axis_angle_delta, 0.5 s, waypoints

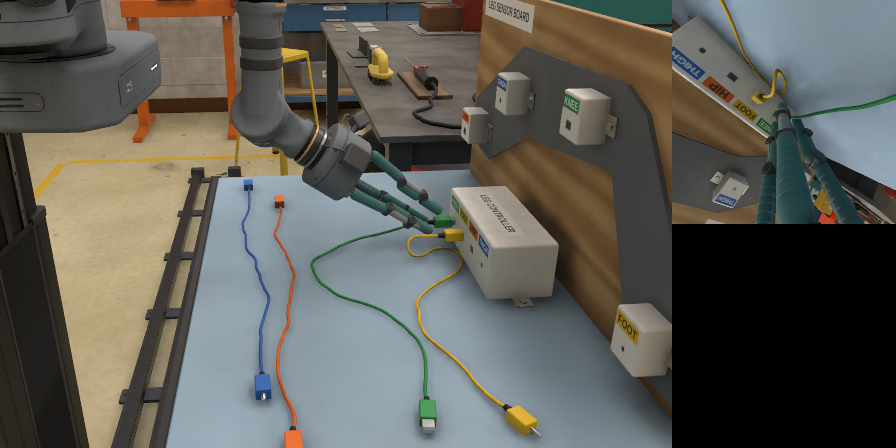R 559 85 44, 82 6 -56, -56 -5 -83, 25. Base. Camera 414 -881 460, 1 91 -40, 100 -1 0

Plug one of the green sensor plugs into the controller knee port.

position: 0.2 0.1 -0.1; rotation: 0.31 -0.72 0.62 0.9; gripper: 0.0
base: 0.0 0.0 0.0
